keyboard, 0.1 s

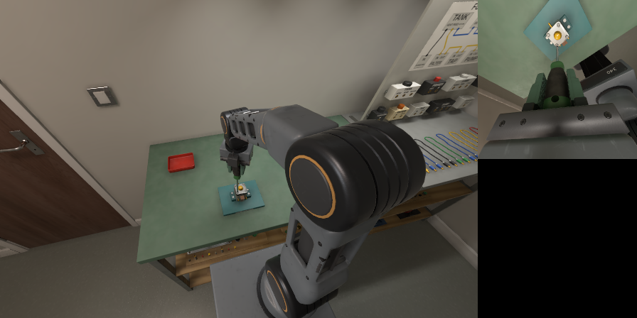R -6 479 405, 0 100 -1, 97 -1 -26, 31. Base. Head -15 47. Camera 714, 0 73 68, 100 0 0

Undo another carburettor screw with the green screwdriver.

> w1 e13 x8
